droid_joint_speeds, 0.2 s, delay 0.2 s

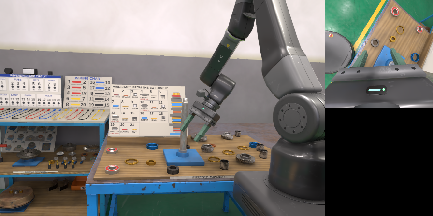R joints -19 35 103 51 44 32, 414 207 165, -4 56 -83, 79 53 32, 69. Torso joints 484. Base. Camera -460 409 403, 98 -10 -16, -10 -99 3

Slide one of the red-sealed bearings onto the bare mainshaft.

[-0.39, 0.32, -0.26, 0.47, -0.17, 0.60, 0.37, 0.000, 0.000, 0.000, 0.00]
